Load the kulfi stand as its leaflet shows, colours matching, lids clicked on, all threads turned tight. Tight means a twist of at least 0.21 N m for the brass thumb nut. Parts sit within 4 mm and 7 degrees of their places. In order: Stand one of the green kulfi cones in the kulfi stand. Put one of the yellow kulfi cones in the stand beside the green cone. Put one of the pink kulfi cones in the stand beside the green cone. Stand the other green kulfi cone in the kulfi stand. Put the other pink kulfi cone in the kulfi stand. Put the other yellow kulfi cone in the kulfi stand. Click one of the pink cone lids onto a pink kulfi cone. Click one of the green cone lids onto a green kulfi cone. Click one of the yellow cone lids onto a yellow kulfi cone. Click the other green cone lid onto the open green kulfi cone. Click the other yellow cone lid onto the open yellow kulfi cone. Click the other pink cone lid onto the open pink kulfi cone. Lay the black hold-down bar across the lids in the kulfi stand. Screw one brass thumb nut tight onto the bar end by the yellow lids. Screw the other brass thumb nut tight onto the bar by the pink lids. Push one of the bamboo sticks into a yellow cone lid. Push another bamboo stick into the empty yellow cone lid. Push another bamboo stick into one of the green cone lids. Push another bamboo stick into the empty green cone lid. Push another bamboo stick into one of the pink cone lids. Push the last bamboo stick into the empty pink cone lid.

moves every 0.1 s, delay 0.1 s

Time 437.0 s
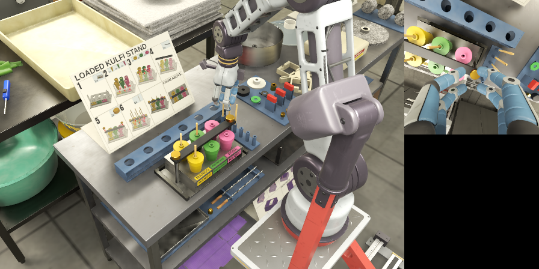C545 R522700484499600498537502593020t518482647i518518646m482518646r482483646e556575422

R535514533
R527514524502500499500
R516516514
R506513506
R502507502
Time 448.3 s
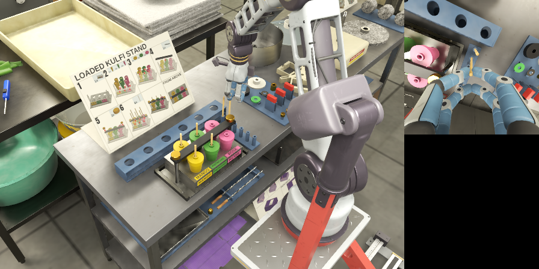C545 R530710502500600500537500593001t518491646i518508646m482505645r482494645e556582438

R499465497
R499456493
R498451484
R496452474
R495459463
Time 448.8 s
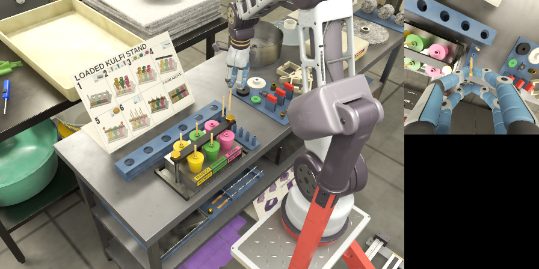C545 R529689498500600501537499593001t518491646i518508646m482505645r482494645e561574423

R494468455
R493477450
R493486449
R494497455
R496506464
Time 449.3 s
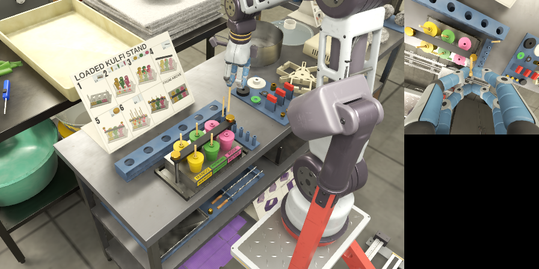C545 R527676476500600501537499593001t518491646i518508646m482505645r482494645e567568404

R497513479
R499516490
R499512498
hold
hold
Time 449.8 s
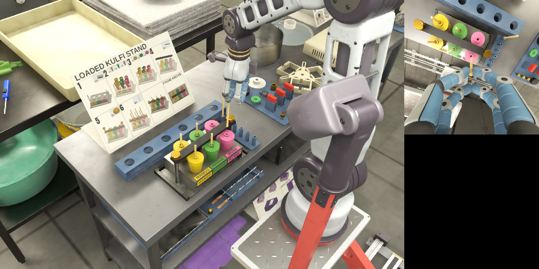C545 R526682466500600500537500593001t518491646i518508646m482505645r482494645e568568399

hold
R500507499
R500514499
R500517499
R501515499
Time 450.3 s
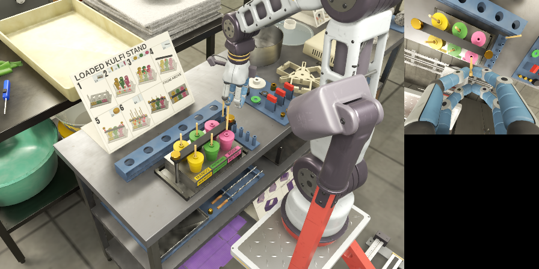C545 R526686465500600500537500593001t518491646i518508646m482505645r482494645e567568401

R501513499
R500513500
R500520501
R500527501
R500533501
